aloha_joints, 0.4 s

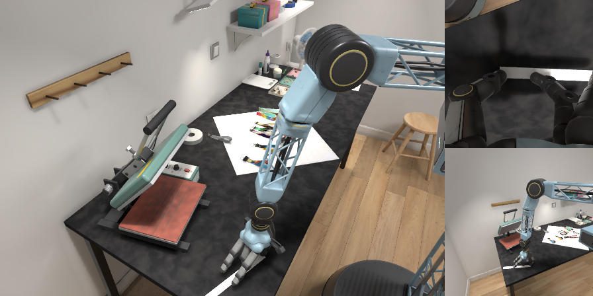R joints -39 76 -1 94 7 10 -39, 549 383 25, 1 0 -100, 33 94 0, 42, tips 0 -34 176, 30 125 157, 0 31 178, -30 125 157. Torso joints 789. Camera 314 1000 1001, 41 -68 -61, -85 -52 0
[-0.684, 1.325, -0.023, 1.637, 0.122, 0.175, -0.676, 0.28, 0.000, -0.034, 0.176, 0.030, 0.125, 0.157, 0.000, 0.031, 0.178, -0.030, 0.125, 0.157, 0.789]

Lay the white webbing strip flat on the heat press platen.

[-0.683, 1.330, -0.022, 1.635, 0.122, 0.170, -0.676, 0.25, 0.000, -0.031, 0.176, 0.030, 0.125, 0.157, 0.000, 0.028, 0.178, -0.030, 0.125, 0.157, 0.788]
